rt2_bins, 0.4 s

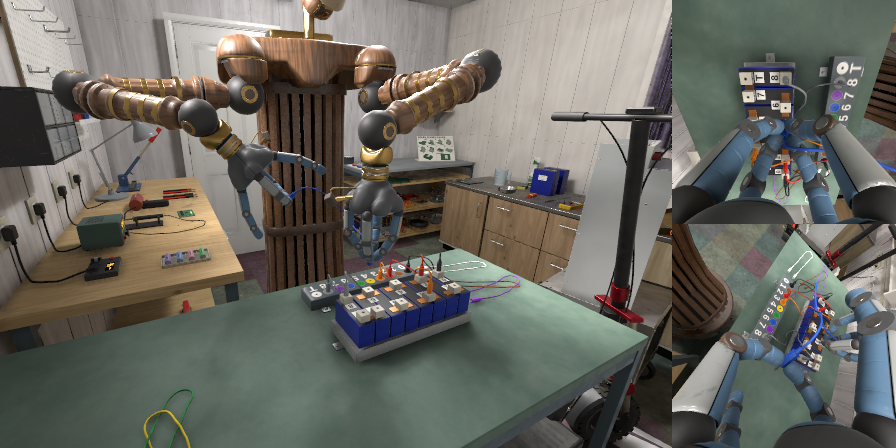R 491 -193 305, 5 69 -73, 100 -7 0, 6, tips 0 -13 162, 115 0 177, 0 13 162, -116 0 177. L 655 -35 208, 0 0 -100, -62 -78 0, 6, tips 0 15 178, 13 -1 180, 1 -11 179, -13 0 179. Base. Camera 1296 -360 529, -89 33 -33, 34 94 1

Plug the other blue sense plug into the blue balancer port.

0 125 132 131 131 127 129 255 128 128 128 128 128 128 128 128 128 128 128 128 128 129 122 128 128 129 255 128 132 132 133 128 133 127 122 134 123 129 133 128 128 128
